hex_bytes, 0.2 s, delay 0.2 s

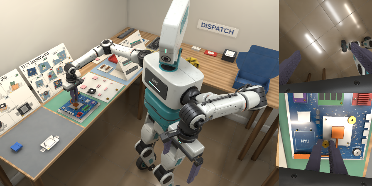R -404 1091 1210, 0 100 0, -59 0 -81, 17. L 181 731 471, 0 100 0, -54 0 84, 128. Base. Camera 1146, 3 64 77, 100 -5 0

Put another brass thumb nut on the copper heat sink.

8008008007FC800D6BFFF800800800800800800000800800800
